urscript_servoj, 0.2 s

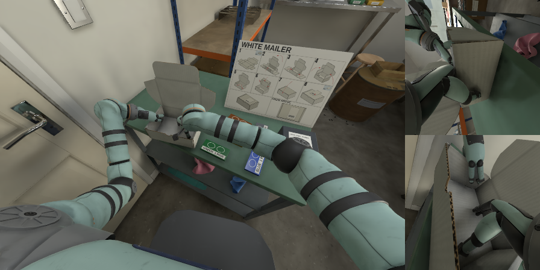R joints 76 3 -66 71 58 -71 62, 489 194 13, 3 2 -100, 73 68 4, 81, tips 13 -11 102, 18 89 104, 4 89 105. L joints 28 15 33 98 99 -121 -72, 529 328 38, 71 -5 -71, 5 100 -2, 3, tips 12 -31 104, 21 -46 104, 1 -47 103. Torso joints 236. Base. Camera 136 18 501, 57 15 -81, 21 -98 -3
servoj([1.3250, 0.0600, -1.1569, 1.2432, 1.0097, -1.2478, 1.0754]) # right
rq_move(0) # right
set_thumb([0.013, -0.011, 0.102]) # right
set_index([0.018, 0.089, 0.104]) # right
set_middle([0.004, 0.089, 0.105]) # right
servoj([0.4893, 0.2640, 0.5734, 1.7136, 1.7294, -2.1061, -1.2584]) # left
rq_move(245) # left
set_thumb([0.012, -0.031, 0.104]) # left
set_index([0.021, -0.046, 0.104]) # left
set_middle([0.001, -0.047, 0.103]) # left
set_torso([0.236])
set_base([0.000, 0.000, 0.0000])

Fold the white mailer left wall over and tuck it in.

servoj([1.3130, 0.0543, -1.1676, 1.2220, 0.9966, -1.2186, 1.0563]) # right
rq_move(27) # right
set_thumb([0.011, -0.005, 0.103]) # right
set_index([0.018, 0.090, 0.104]) # right
set_middle([0.005, 0.081, 0.107]) # right
servoj([0.4890, 0.2545, 0.5792, 1.6929, 1.7101, -2.0939, -1.2855]) # left
rq_move(254) # left
set_thumb([0.014, -0.045, 0.100]) # left
set_index([0.017, -0.043, 0.103]) # left
set_middle([0.004, -0.040, 0.100]) # left
set_torso([0.235])
set_base([0.000, 0.000, 0.0001])
